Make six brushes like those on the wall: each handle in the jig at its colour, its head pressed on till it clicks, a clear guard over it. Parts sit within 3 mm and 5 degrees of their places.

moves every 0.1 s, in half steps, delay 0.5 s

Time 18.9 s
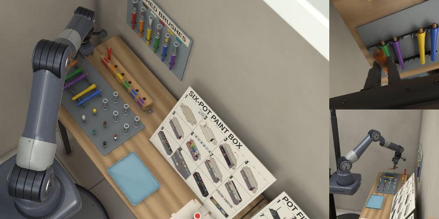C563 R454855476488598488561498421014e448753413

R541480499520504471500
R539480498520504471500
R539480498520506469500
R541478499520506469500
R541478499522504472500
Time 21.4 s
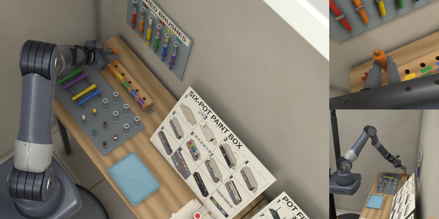C563 R491846480574552543551499414014e442745407

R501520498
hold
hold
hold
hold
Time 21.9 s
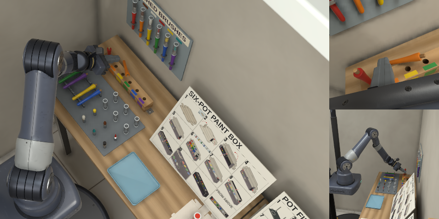C563 R492854481574551544552500414000e443750411

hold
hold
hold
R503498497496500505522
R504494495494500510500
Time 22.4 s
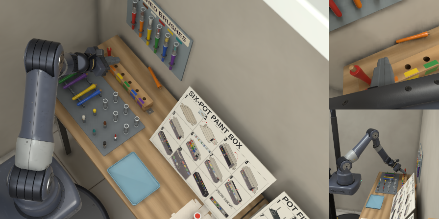C563 R492856481574551544551500414000e443752413

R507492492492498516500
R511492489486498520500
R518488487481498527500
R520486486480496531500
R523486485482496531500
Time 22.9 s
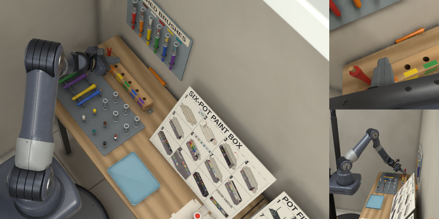C563 R492855481573553543551499414002e443752413

R526486482480496531500
R534486479480492531500
R543486478480490529500
R550488476483490528500
R554490476484490524500
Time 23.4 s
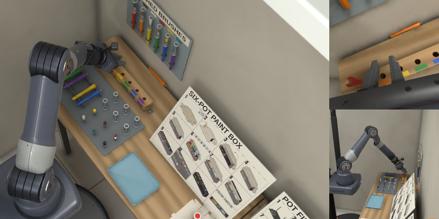C563 R496853478557574535554499416022e449745405

R559490475486488520500
R559492475487488517500
R547494479489492513500
R532494484493496508500
R516496491497498503500
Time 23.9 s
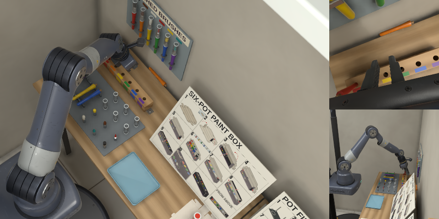C563 R508849473533591524559500419022e459742399

hold
hold
hold
R500506500503500497540
R503516503505500491540
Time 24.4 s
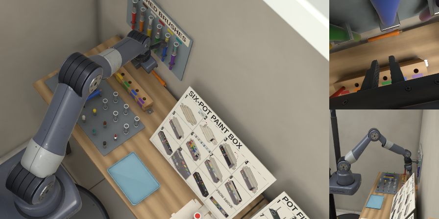C563 R520847468520597517565500424022e470746398

R509530505506502485540
R512542509510504480540
R514550514510504480540
R518548515508502484540
R520548514507502488540
R520544514505502493540
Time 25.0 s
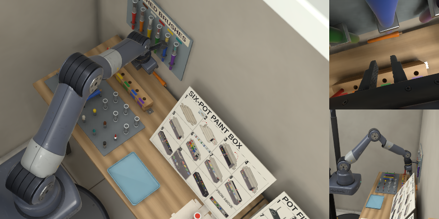C563 R521849469523596519565499424032e470746398

R519532512501500496533
R515520506
R507510503
R502504501
R501500498
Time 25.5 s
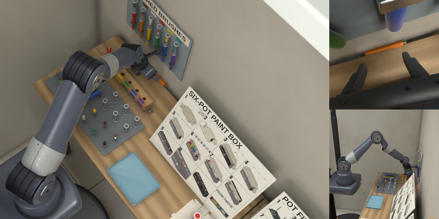C563 R525862473538589524563495422077e471753404

hold
hold
hold
R503506499502500501500
R508514501504498501500
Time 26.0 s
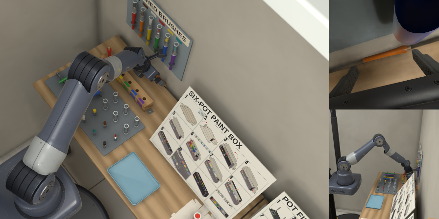C563 R528868475539589525562494422110e473758407

R511520504504498501500
R511522504503498503500
R507516503
R504508501
R502504501
R503502499
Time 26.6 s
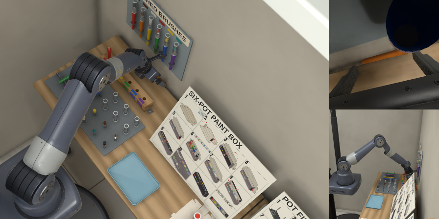C563 R530871476538589527563496423110e475760408

R503500499
R501500498
R501500498
hold
hold
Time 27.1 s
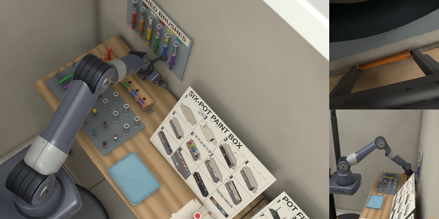C563 R531874477537589528564497423110e477763409

R501500496
R501500496502500501490
R501500496
R501500498
hold
hold
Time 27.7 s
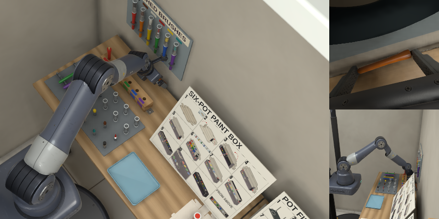C563 R532874477537589528564497423110e477764409

R497496497
R496490494
R491484490
R486482486
R481484482
R477486481
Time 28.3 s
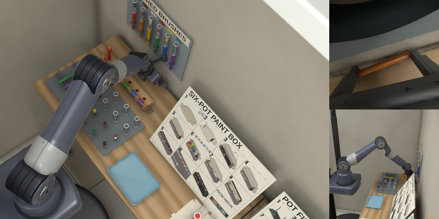C563 R532874476538588528563498423104e477763409

R479488481
R483492483
R489494489
hold
hold
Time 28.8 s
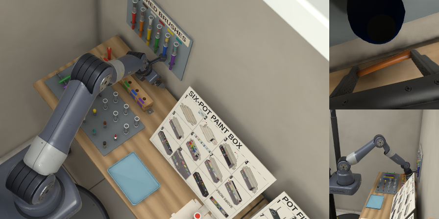C563 R529871474537588528563498423104e475759407

hold
R497486497498496499500
R491470495496490500500
R480448490494484500500
R469434486492478499500
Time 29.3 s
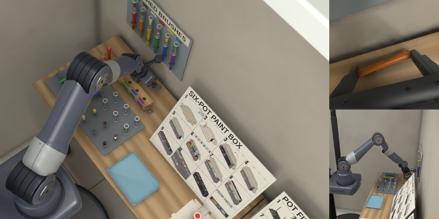C563 R525870471537588528564498423104e473755405

R455436483490470498500
R445454481488466498500
R437472480488466498500
R433484479488466498500
R430492475488466498500
R428498475487466499500
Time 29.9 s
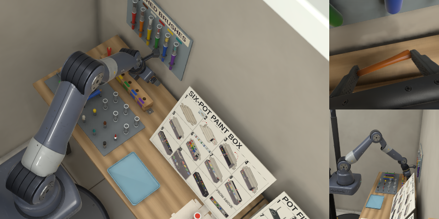C563 R521860469534590528572494431104e469748400

R429502477485464499500
R431502478486464497500
R429504477488466498500
R431504478487466499500
R437504480487466499500
